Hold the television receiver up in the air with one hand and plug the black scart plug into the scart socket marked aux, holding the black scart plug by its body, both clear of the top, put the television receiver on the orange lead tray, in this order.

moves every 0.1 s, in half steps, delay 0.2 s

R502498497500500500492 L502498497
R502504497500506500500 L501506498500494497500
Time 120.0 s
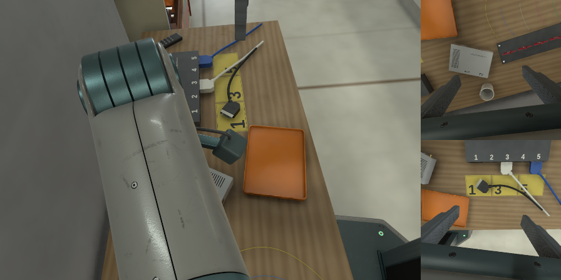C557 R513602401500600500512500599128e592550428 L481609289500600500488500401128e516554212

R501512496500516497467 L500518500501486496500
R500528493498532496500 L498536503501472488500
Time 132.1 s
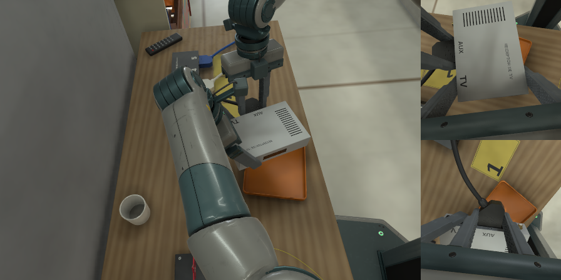C557 R518640360505599487594500535047e577562425 L511642337544588517536500407121e514583246

R500496497 L503494492
R500496500502498501500 L505494494500504497500
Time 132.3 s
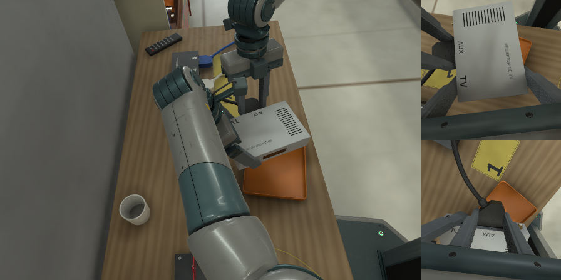C557 R517640360505599487594500535047e577562425 L511642337544588517536500407121e514583246

hold
R502498501
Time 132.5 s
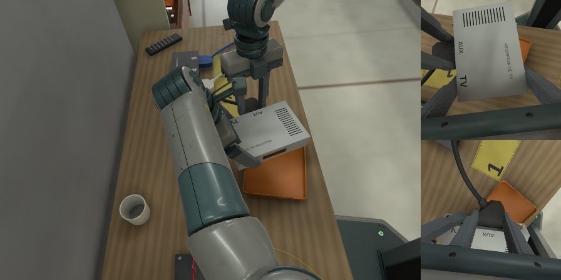C557 R517639360505599487593500536047e577562425 L511642337544588517536500407121e514583246

hold
hold
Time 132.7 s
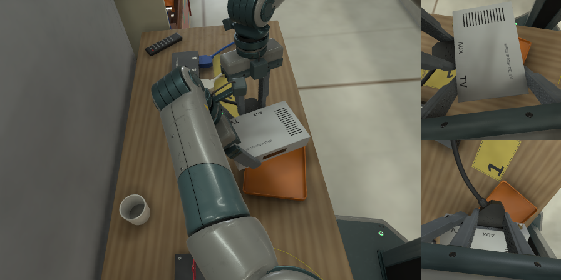C557 R517639360505599487593500536047e577562425 L511642337544588517536500407121e514583246

R503498500502500501511
hold
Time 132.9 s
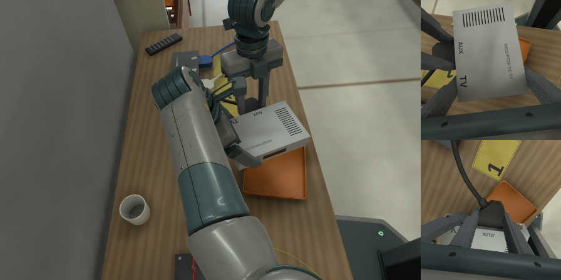C557 R517640360505599487593500536047e577562425 L511642337544588517536500407121e514583246

hold
R501498498
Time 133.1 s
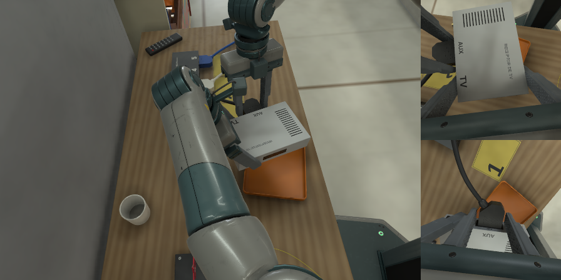C557 R517640360504599487593501536058e577562425 L511642336545588516534499406121e514583246

R500490500
R499478504 L501494496
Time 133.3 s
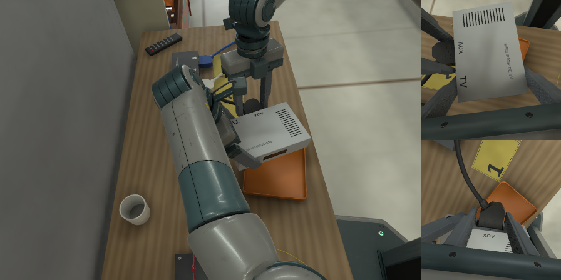C557 R517640360504599487593501536058e577562425 L511642336545588515534499406121e514583247

R496456515
R491436528e511476499
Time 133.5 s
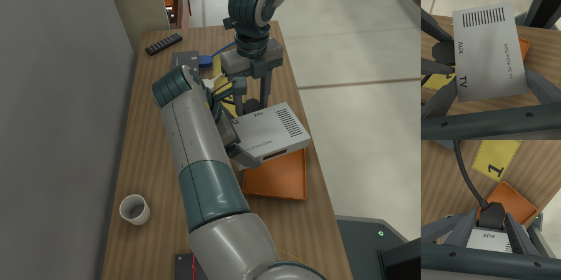C557 R517639360504599487593501536058e578561425 L511642336545588515534499406121e514583247

R483422548 L507498498503494500500
R477418563 L515504497503484500500
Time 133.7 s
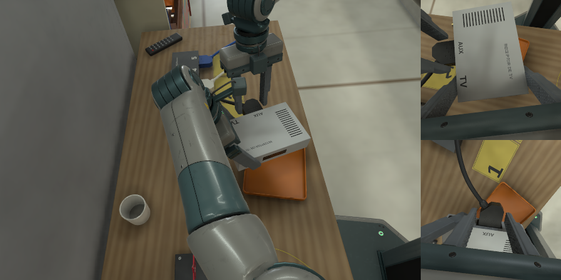C557 R516634362504599487593501536058e579560425 L511642336545588516534499406121e514583246

R476424567 L525514494501470498500
R478438561 L537524491501454498500
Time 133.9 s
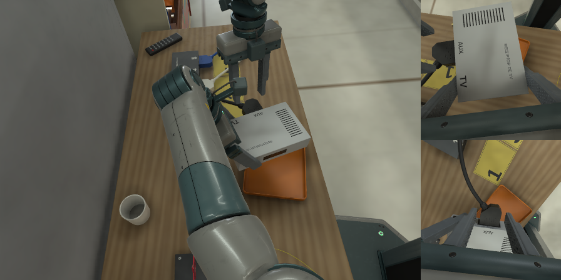C557 R514628367504599487593501536058e581558426 L512642336543588517537500407121e514583245

R484458543 L548532487502440497500
R493478522 L557536485502432497500e487496409
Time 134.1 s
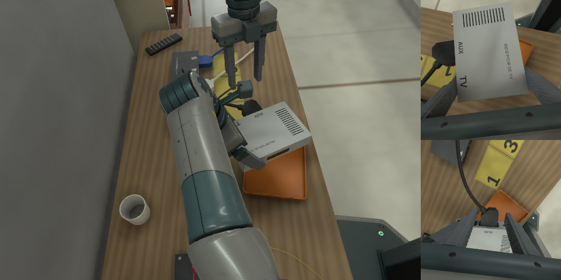C557 R512622373504599487593501536058e582557426 L514644336541589522548500412121e512584239

L561540484504426495500e491488417
L561540484502424497500e496478434
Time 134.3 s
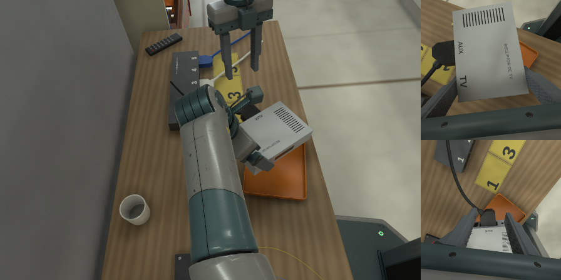C557 R511620376504599487593501536058e583557426 L518648335535589530564500423121e511584231

R503496500 L559542482502426497500
L556542483502430497500
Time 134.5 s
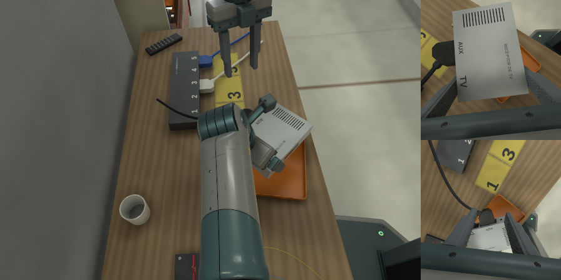C557 R511619376504599487593501536058e583557426 L523652334528589537580500439121e511581225

L552546485502436497500
L544548486502448497500
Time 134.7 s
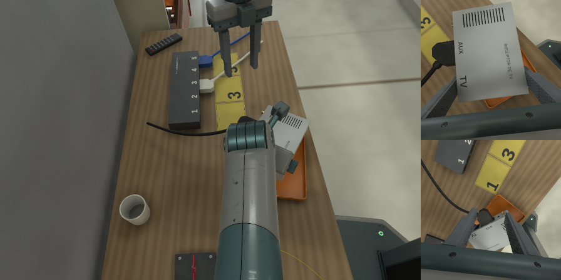C557 R511619376504599487593501536058e583557426 L527656333519589542591500458121e511578221

L534548488504464498500
L522542491504480498500
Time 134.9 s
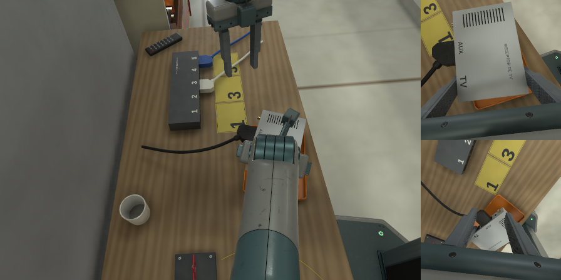C557 R511619376504599487593501536058e583557426 L531660332512589545597500474121e511576221

L512532494
hold
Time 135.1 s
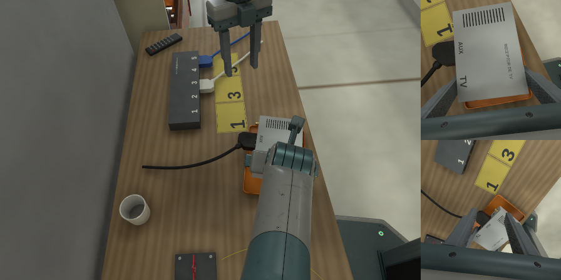C557 R511619376504599487593501536058e583557426 L533665331509588546598500482121e511577221

L504504498
hold
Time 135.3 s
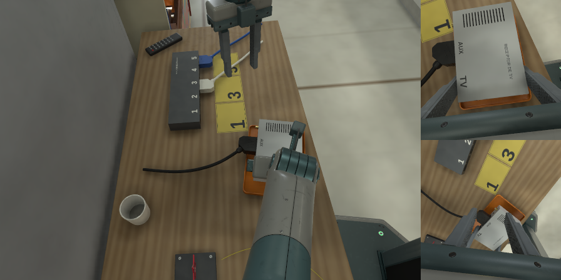C557 R511619376504599487593501536058e583557426 L533667331509588546599499483121e511578221

hold
hold
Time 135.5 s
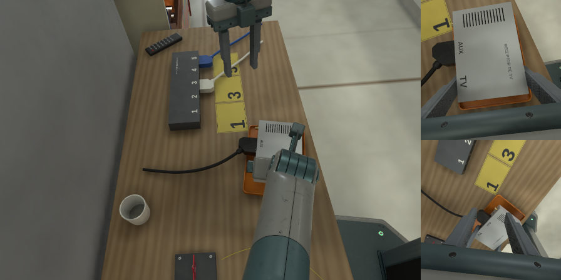C557 R511619376504599487593501536058e583557426 L533667331509588546599499483121e511579222

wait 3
L501496498503500502500
hold
hold
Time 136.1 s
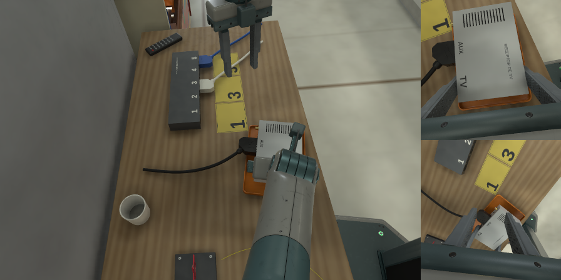C557 R511619376504599487593501536058e583557426 L533667331509588546599499483121e511579222

hold
L501506498503498500500
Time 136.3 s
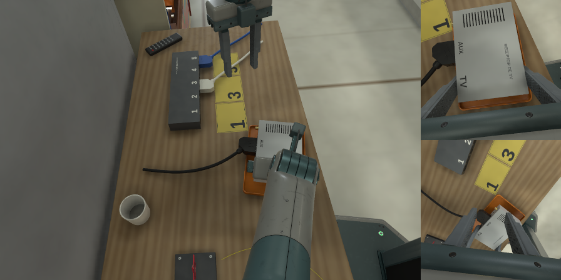C557 R511619376504599487593501536058e583557426 L533668331508588547599500483121e511579222

L501518498
L500532500504498501500e500524507
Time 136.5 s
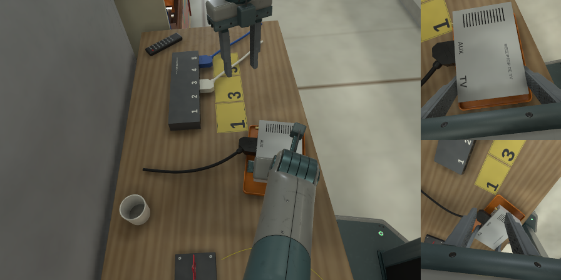C557 R511619376504599487593501536058e583557426 L533668331508588547599500483121e511579222

L500536500504498501500e500530507
Re494496495 L503532500
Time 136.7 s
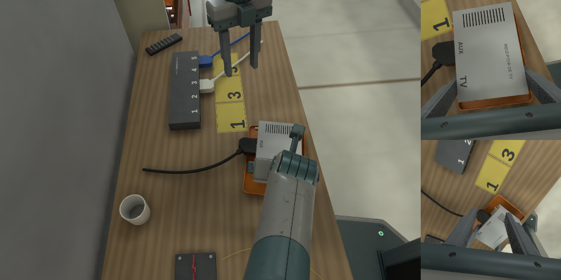C557 R511619376504599487593501536058e583557426 L533670331508588547599500484121e510581222

R502496497 L503522500
L502510497
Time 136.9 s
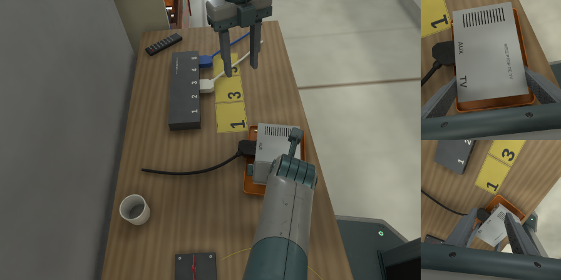C557 R511620376504599487593501536058e583557426 L533673332507588547599500484121e510583223

R504498495 L502502497503500500500
hold
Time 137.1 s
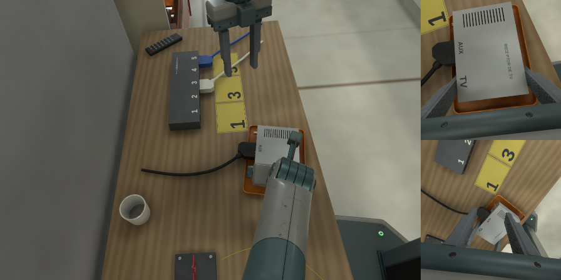C557 R511619376504599487593501536058e583556426 L533676332507588548599500484121e510584223

hold
hold
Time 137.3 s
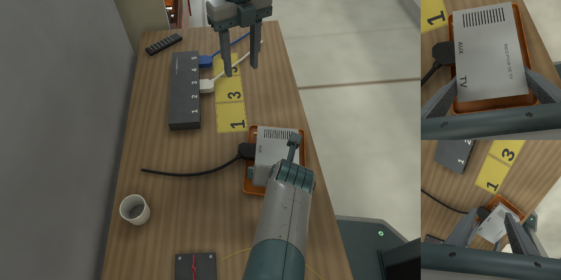C557 R511619376504599487593501536058e583556426 L533676332508587548599500484121e510584222

L501500498500500500510
hold
hold
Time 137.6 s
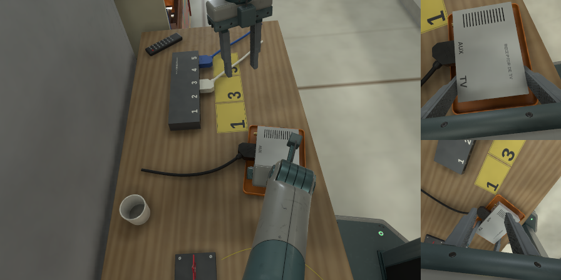C557 R511619376504599487593501536058e583556426 L533676332508587548599500484121e510584222

hold
L501490496
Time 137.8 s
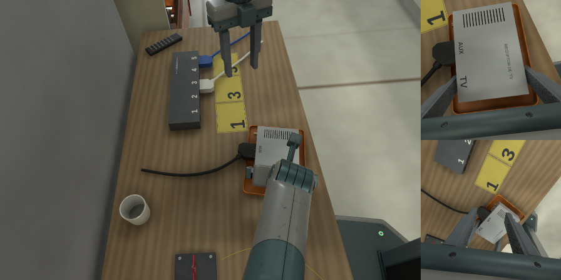C557 R511619376504599487593501536058e583556426 L533676332508587548599500484128e510584223

L500476493
L500456487
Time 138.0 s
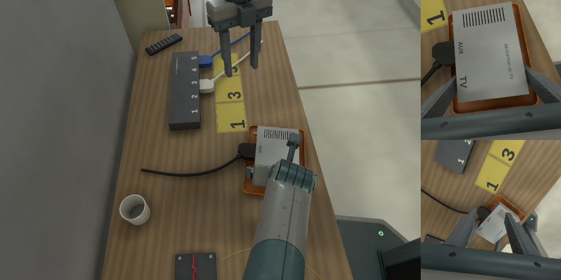C557 R511619376504599487593501536058e583556426 L533676332508587548599500484128e510584222

L501436483
L500416477
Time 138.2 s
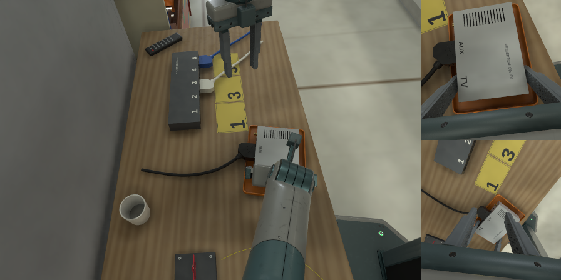C557 R511619376504599487593501536058e583556426 L533674331508587548599500485128e510582221

L498402473
L499402472e511432466
